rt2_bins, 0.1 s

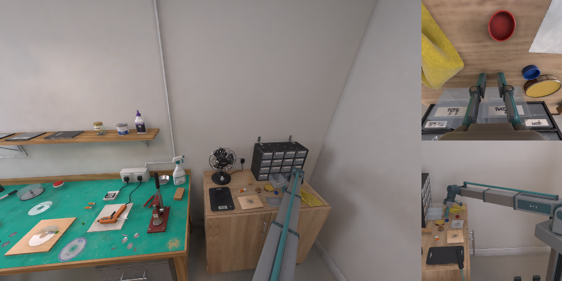R 441 -834 20, 24 -13 -96, 45 89 0, 23. Base. Camera 33 122 861, 77 -48 -43, -53 -85 0

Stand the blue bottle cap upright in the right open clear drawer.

0 125 135 136 129 130 131 140 128 128 128
